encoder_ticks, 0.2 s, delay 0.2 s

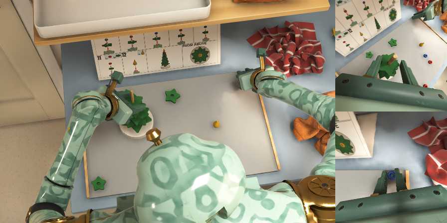R joints 55 40 -87 66 43 -26 53, 597 -295 28, 63 13 -77, 21 -98 0, 19. L joints 22 19 -26 112 69 -94 11, 472 83 186, 38 -52 -76, -81 -59 0, 47. Torso joints 392. Base. Camera -66 71 1333, 39 -6 -92, -15 -99 0
2677,2508,1056,2802,2540,1751,2646,19,2302,2267,1754,3319,2832,973,2176,47,392,0,0,2048

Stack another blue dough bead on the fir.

2677,2507,1056,2800,2540,1752,2645,18,2287,2262,1754,3304,2810,997,2148,61,393,0,0,2048
